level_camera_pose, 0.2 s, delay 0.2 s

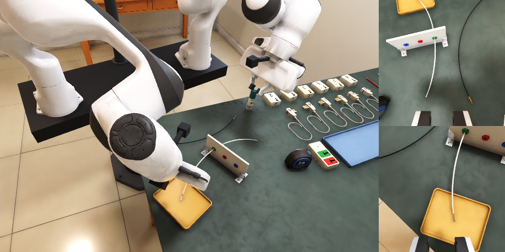R -15 516 341, 19 90 39, 90 0 -43, 26. L 237 450 614, -40 85 -34, -55 8 83, 22. Camera 650, 4 72 70, 100 -5 0
R496629335519590539590500457026 L559612403460585466445508583022

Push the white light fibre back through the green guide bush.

R496628335519590540590500457026
